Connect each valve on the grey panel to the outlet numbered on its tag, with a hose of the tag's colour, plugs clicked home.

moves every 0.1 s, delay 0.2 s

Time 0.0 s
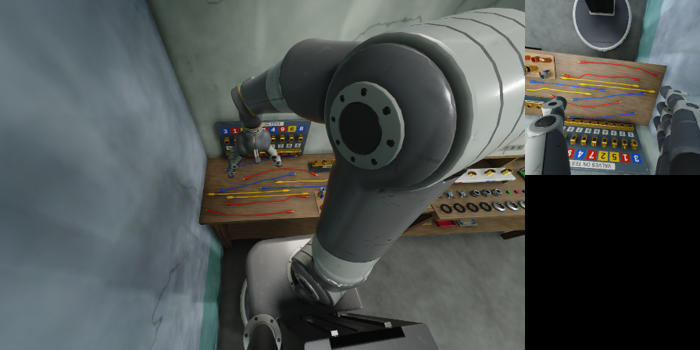C556 R492640356500600500401500489152t500408676i530590678m500590678r470590678e527521279

hold
Ri500503499r500503499
Ri500513494r500513494
Ri500520490r500520490
Ri500528483r500528483
Ri500521485r500521485
Ri500511491r500511491
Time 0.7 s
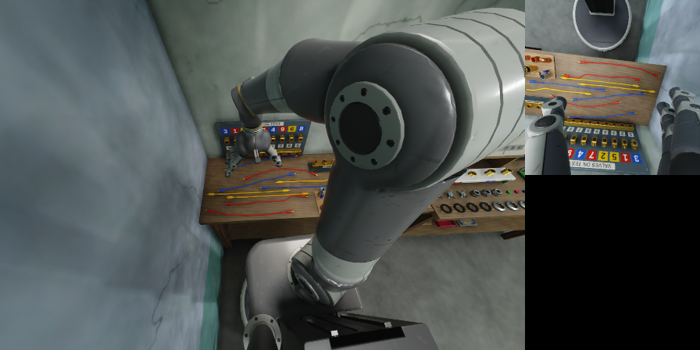C556 R492640356500600500401500489152t500408676i530606671m500590678r470606671e527521279

Ri500505496r500505496
hold
Rt500501500i500507494m500499500r500507494
R498500502501500500500t500509500m500491500
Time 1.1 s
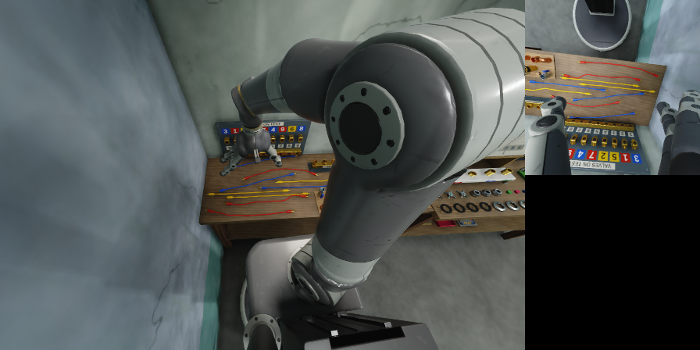C556 R492640356500600500401500489152t500407676i530619662m500590678r470619662e527521279

R495500506502500500500t500512500m500488500
R494500508503500500500t500511499m500489499
R494500509504500501500t500509499m500490499
R495500506t500507500m500489500
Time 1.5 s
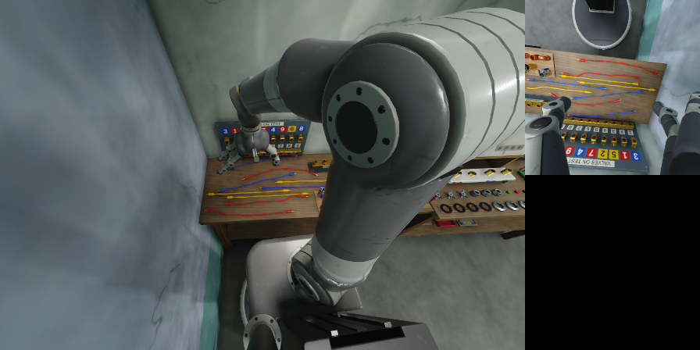C556 R490640358500600502401500489139t500417677i530625657m500579679r470625657e526521279

R498499502t500507500m500488500
Rt500507500m500488500
Rt500507500m500488500
R500500500t500508500m500488500
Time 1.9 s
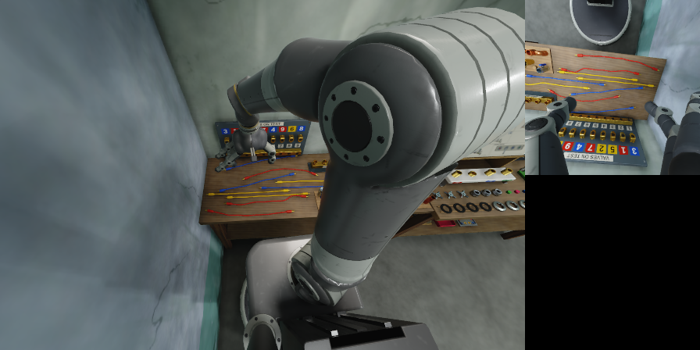C556 R489640360499600505401500489117t500426676i530625657m500566678r470625657e526521280

Rt500508499m500488500
Rt500509499m500488497
Rt500509500m500488492
Rt500509500m500487486 B500500495
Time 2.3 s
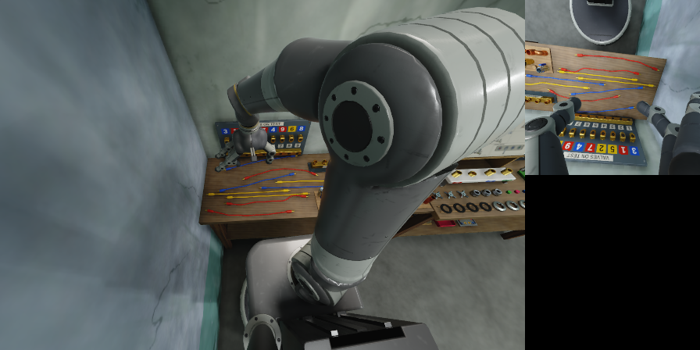C556 R489640360499600505401500489093t500435676i530625657m500551678r470625657e526521280

Rt500510500m500488485 B500500485
Rt500510500m500489490 B500500473
R501500501t500510497m500490496 B500500463
Rt500512490m500494499 B500500454
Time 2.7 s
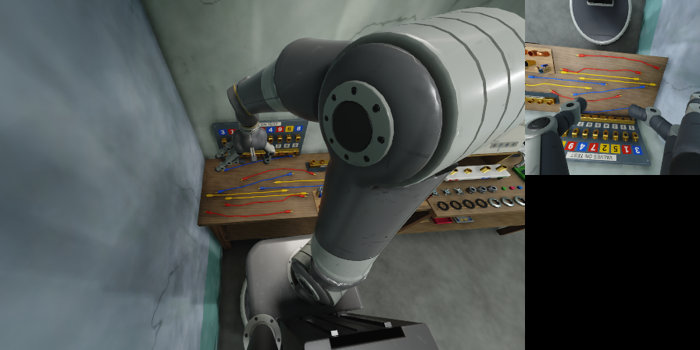C556 R489640360499600505401500489066t500445676i530625657m500534662r470625657e526521280

R501500500t500512486m500495500 B500500446
R501500500t500513485m500497500 B500500438
Rt500511490 B500500432
R501500500t500508495 B500500428
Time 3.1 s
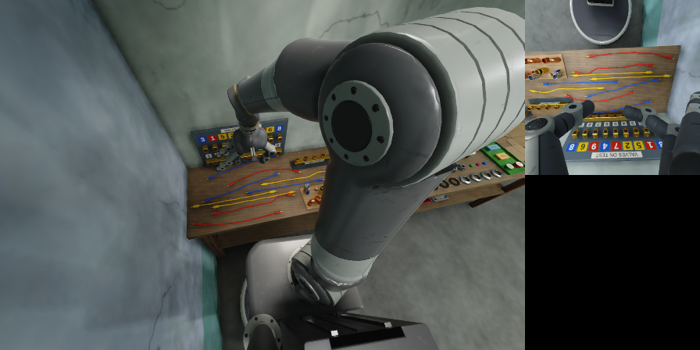C556 R489640360499600505401500489042t500460665i530625657m500526660r470625657e525521279

R501500500t500506499 B500500425
Rt500505501 B500500422
Rt500504501 B500500422
B500500424
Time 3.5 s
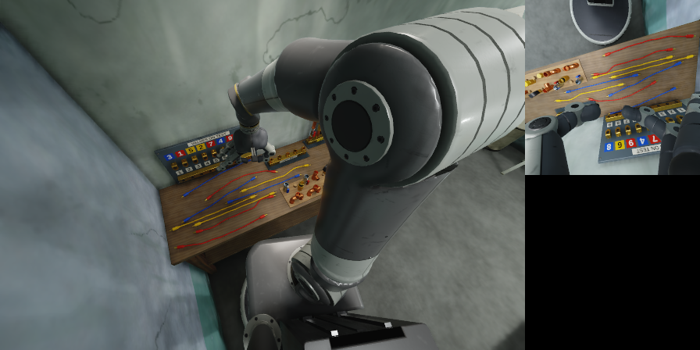C556 R489640360499600505401500489031t500470657i530625657m500525660r470625657e525521279

B500500427
B500500431
B500500436
B500500443
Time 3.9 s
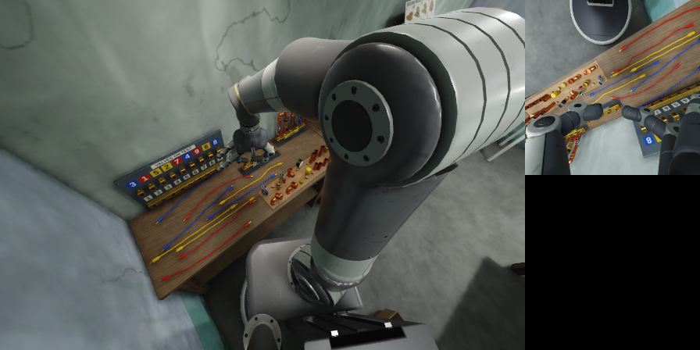C556 R489640360499600505401500489028t500473658i530625657m500525660r470625657e525521279

B500500451
B500500461
R499500500 B500500471
B500500481
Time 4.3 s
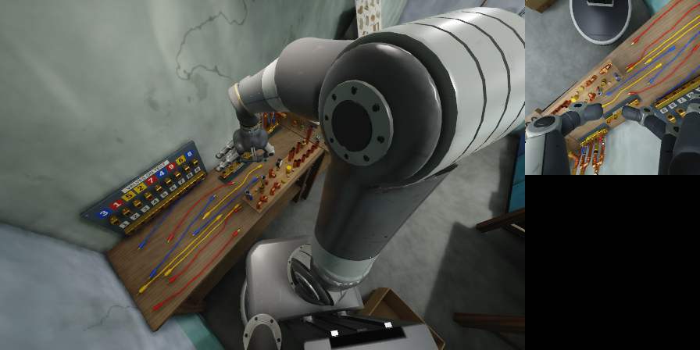C556 R489640360499600505401499489028t500473658i530625657m500525660r470625657e525521279

R499500499 B500500491
R499500499 B493500498
B478500501
B463500501
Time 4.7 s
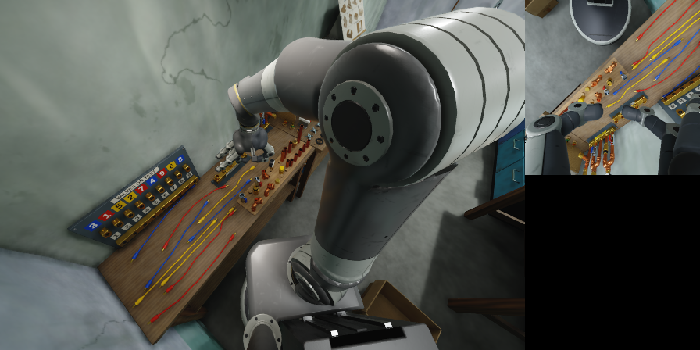C556 R489640360499600505401500489028t500473658i530625657m500525660r470625657e526521280

B457500501
B460500500
B471500500
B487500501
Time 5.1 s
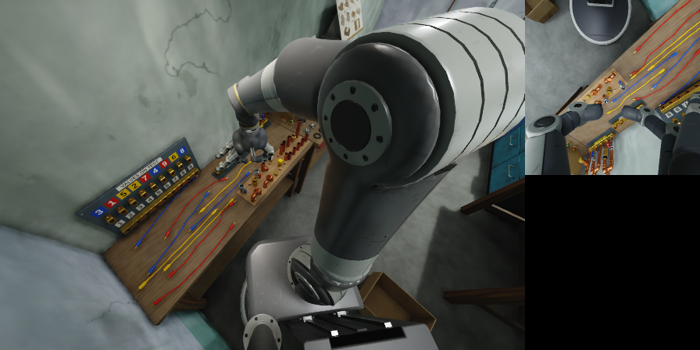C556 R489640361499600505401500489028t500473658i530625657m500525660r470625657e525521283

B498500508
B501500521
R499500500 B501500537
B500500550
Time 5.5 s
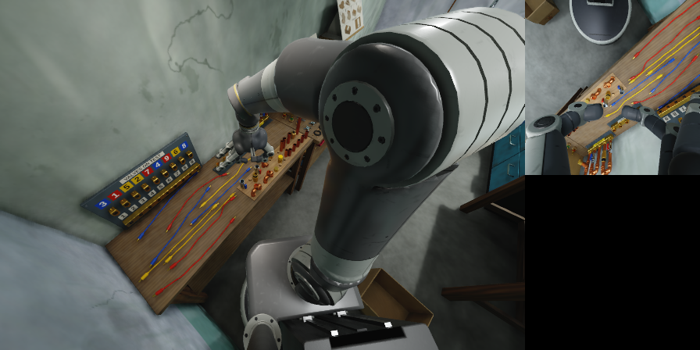C556 R489640360499600505401500489028t500473658i530625657m500525660r470625657e526521279

B500500559
B500500566
R500500500 B500500570
B500500570
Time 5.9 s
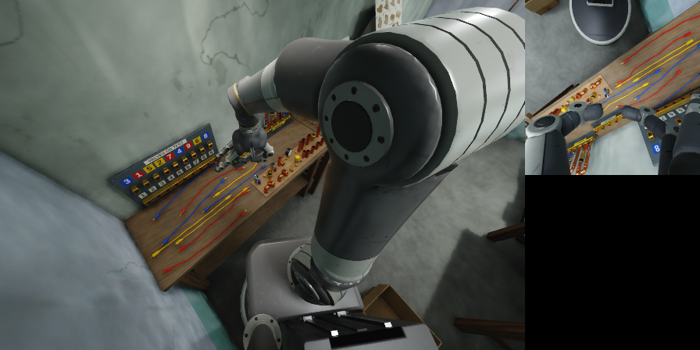C556 R489640360499600505401500489028t500473658i530625657m500525660r470625657e527521280

B500500566
B500500559
B500500550
B500500537
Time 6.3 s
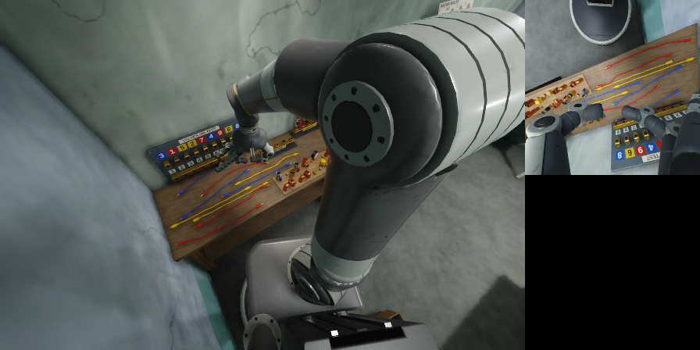C556 R489640360499600505401500489028t500473658i530625657m500525660r470625657e527521280

B500500523
R501500501
R502500501
hold
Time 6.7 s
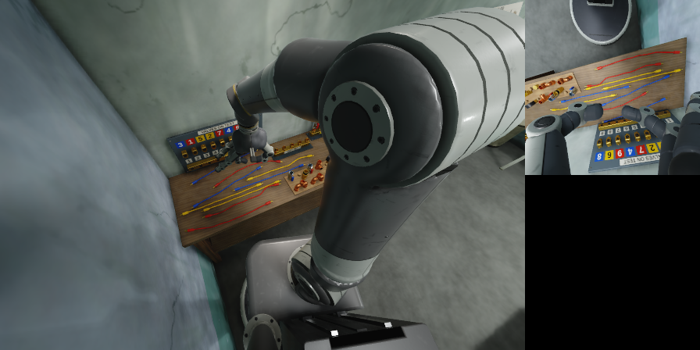C556 R489640360499600505401500489028t500473658i530625657m500525660r470625657e526521280

hold
hold
hold
R500500500
R499501500500499499500
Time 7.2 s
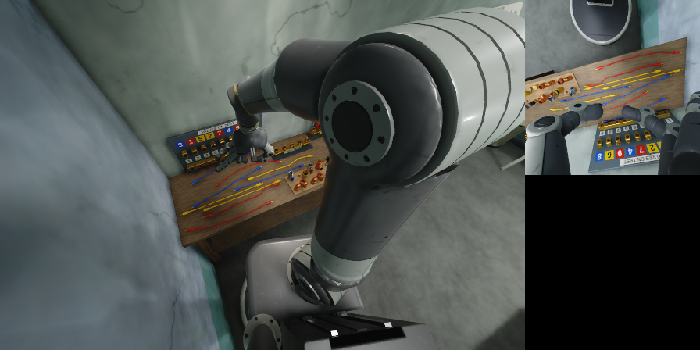C556 R489640360499600505401500489028t500473658i530625657m500525660r470625657e526521280

R497501501500497498500
R495502501500496498500
R494503501500496498500
R493503501500495497500
R491503502500493496500
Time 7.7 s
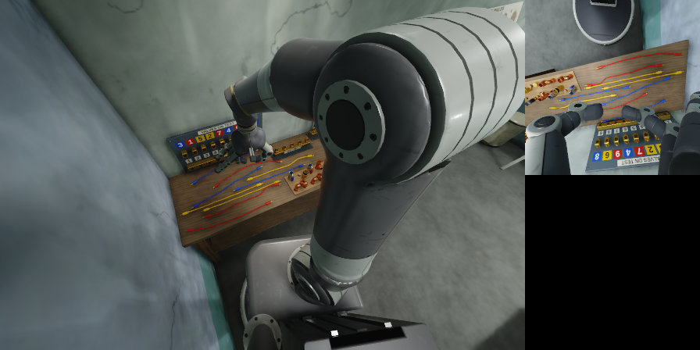C556 R488641360501600505401502485028t500473658i530625657m500525660r470625657e525521281

R489505502500492495500e493503511
R488506502500491495500e493503513
R487506502499490495500e492504513
R484506502499489495500e491505514
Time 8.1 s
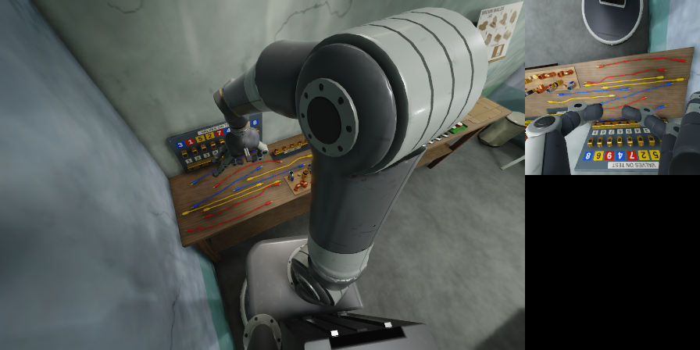C556 R484642361507600505403508475028t500473658i530625657m500525660r470625657e521522284

R482507502500489495500e490506514
R479508502500488496500e490506515
R478508501499487496500e490507517
R476508502499486496500e491508519
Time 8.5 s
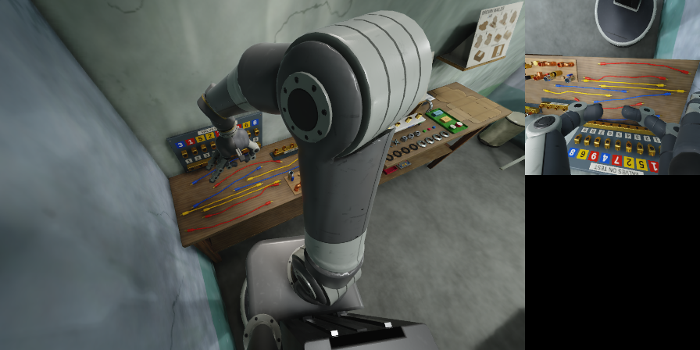C556 R477645362514599506410515460028t500473658i530625657m500525660r470625657e517525290

R474508502500486496500e491509520
R472508500500486497500e492509520
R469507500500485498500e493510521
R468506500500485499500e494511522
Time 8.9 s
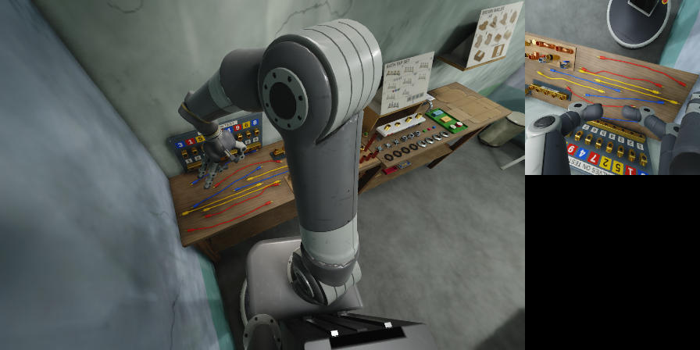C556 R466649363519598508421520442028t500473658i530625657m500525660r470625657e513528299

R466505499499486500500e495512522
R465504499500486501500e497513523
R465503499500486502500e498514524
R467502498499487503500e500515525
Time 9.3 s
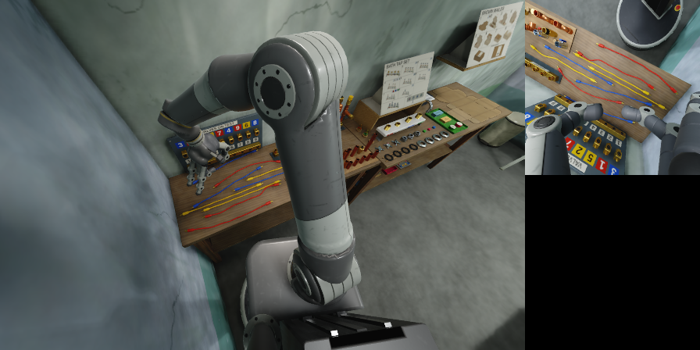C556 R452652363519598511437521425028t500473658i530625657m500525660r470625657e510533309

R467500498499488503500e501517525
R467498500500489504500e503518525
R467495500500490506500e505519526
R471495501499492506500e507520527
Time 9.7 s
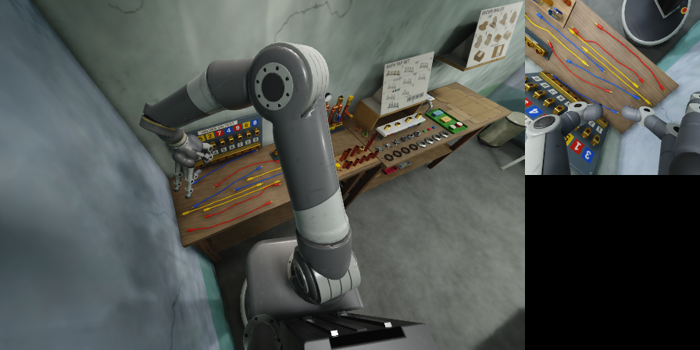C556 R437653362514598514452519414028t500473658i530625657m500525660r470625657e509540320

R478499501498494505500e508522528
R484502501497496505500e510524528
R488501502497497505500e512525527
R490499504498498505500e513526525
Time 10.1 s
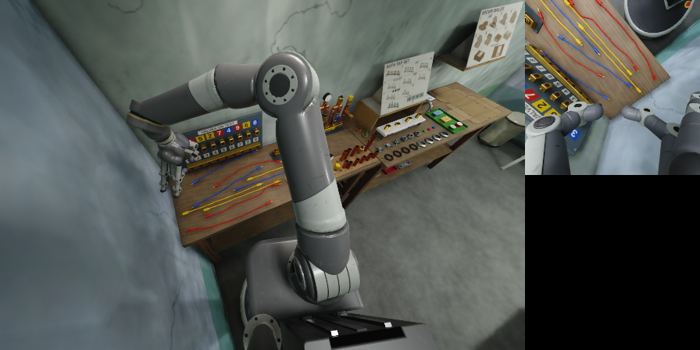C556 R424651363504599513463514408028t500473658i530625657m500525660r470625657e511550332

R490496507498499506500e514526523
R491494509498499507500e515526522
R493492511498500507500e515525520
R496490513498502507500e515525518
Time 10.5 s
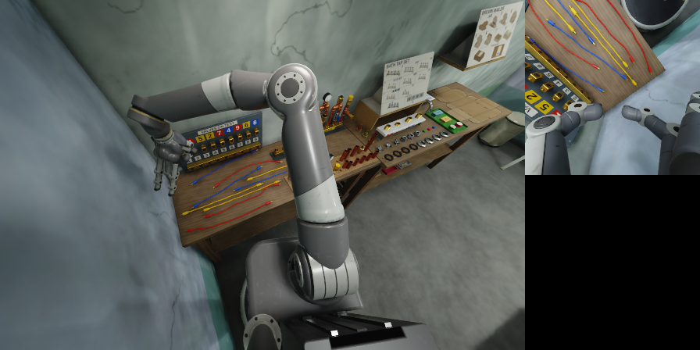C556 R418650364496599510465508407028t500473658i530625657m500525660r470625657e517561343

R497488515498502507500e516525516
R499488516499503507500e515523514
R501488518499504507500e515522513
R502488518499504507500e515521511
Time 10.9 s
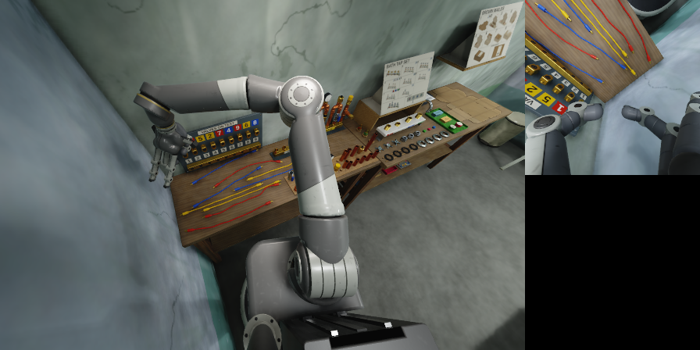C556 R416646370486599507463501407028t500473658i530625657m500525660r470625657e523572351

R503488518499504506500e514521509
R505488518499504506500e513519508
R506489517499504506500e513517507
R507491517500504505500e512516506
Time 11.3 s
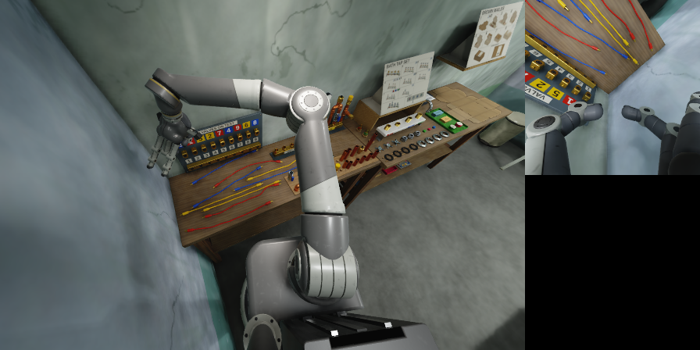C556 R416640378476597506457495410028t500473658i530625657m500525660r470625657e530581356

R507492515500504504500e510515505
R506493514500503504500e508512504
R505494511499503503500e507509502
R505495509499503502500e504507502
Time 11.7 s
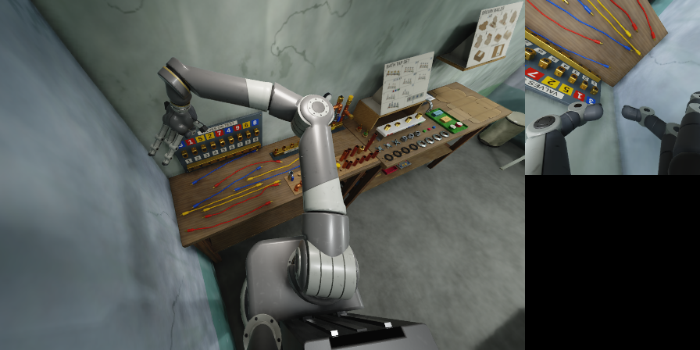C556 R419636385469595507452491413028t500473658i530625657m500525660r470625657e535589359

R504496507500502502500e504506502
R503497505e504504501
hold
hold
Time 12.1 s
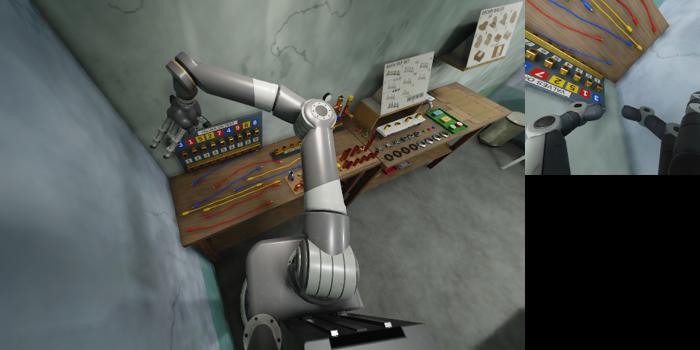C556 R421634390465593507450488415028t500473658i530625657m500525660r470625657e538592360

hold
R500500500
hold
R500501500
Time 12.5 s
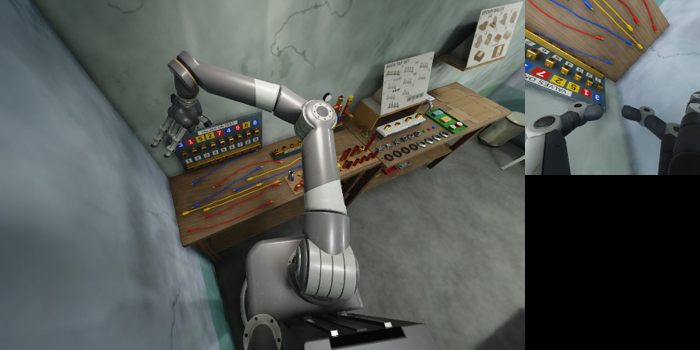C556 R421633390465593508449488415028t500473658i530625657m500525660r470625657e538593360

R500505500e500506500
R500510500e500511500
R500514500e500515500
R500517500e500517500
R500521500e501520500
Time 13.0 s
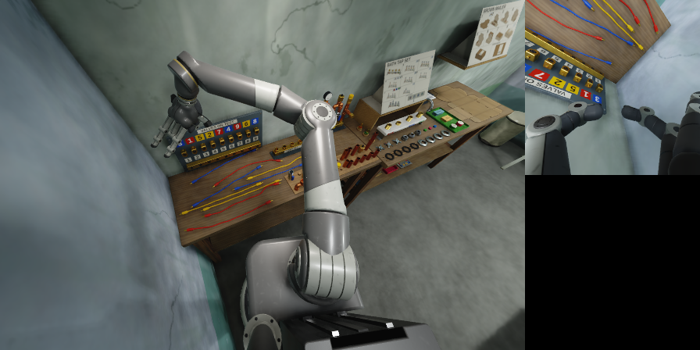C556 R421634390465593508450488415028t500473658i530625657m500525660r470625657e538592360

R500525500e502522500
R500524500e501522500
R500521500e501521500
R500518500e500519500
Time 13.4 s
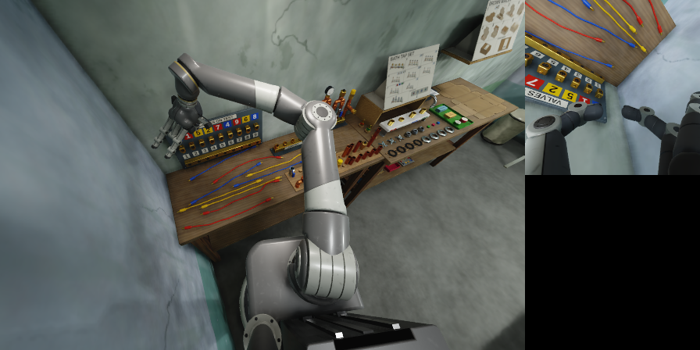C556 R421635390465593507449488415028t500473658i530625657m500525660r470625657e538592360

R500518500e501519500
R500518500e501518500
R500516500e500517500
R500516500e500516500
